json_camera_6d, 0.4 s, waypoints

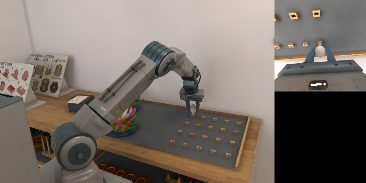R 289 88 1241, 21 78 59, -87 -12 47, 36. Base. Camera 568, -5 -94 -33
{"arm": {"position": [0.289, 0.088, 1.241], "rotation": [-0.438, 0.615, -0.655, -0.874, -0.120, 0.471], "gripper": 0.036}, "base": [0.000, 0.000, 0.000]}

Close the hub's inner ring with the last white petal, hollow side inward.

{"arm": {"position": [0.289, 0.088, 1.242], "rotation": [-0.438, 0.616, -0.655, -0.874, -0.120, 0.471], "gripper": 0.034}, "base": [0.000, 0.000, 0.000]}
